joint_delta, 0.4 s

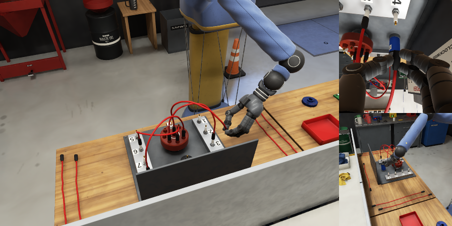R joints 105 13 -141 67 -82 0 136, 965 -403 226, 8 -68 -73, 100 8 4, 7, tips 0 -14 176, 15 16 177, -15 15 178. Torso joints 834. Base. Camera 1612 -832 1003, -72 19 -67, 29 95 -4

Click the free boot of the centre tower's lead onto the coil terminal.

R477516436481523386441493t500534480i500474488m500471485 B500500500
